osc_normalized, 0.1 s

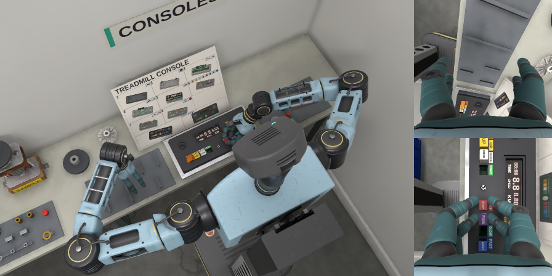R 348 -72 71, -1 53 -85, 100 2 0, 12, tips 19 -14 131, 19 14 131, -19 15 131, -19 -15 131. L 367 343 131, 0 0 -100, 96 28 0, 112, tips 19 66 131, 19 -66 131, -19 -66 131, -19 66 131. Base. Camera -118 263 1435, 34 -17 -92, -45 -89 0

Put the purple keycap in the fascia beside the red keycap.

[0.000, 0.000, 0.000, 0.000, 0.000, 0.000, 0.78, 0.000, 0.000, 0.000, 0.000, 0.000, 0.000, 0.000, 0.000, 0.000, 0.000, 0.000, 0.000, 0.000, 0.000, 0.000, 0.000, 0.000, 0.000, -1.00, 0.000, 0.000, 0.000, 0.000, 0.000, 0.000, 0.000, 0.000, 0.000, 0.000, 0.000, 0.000, 0.000, 0.000, 0.000]
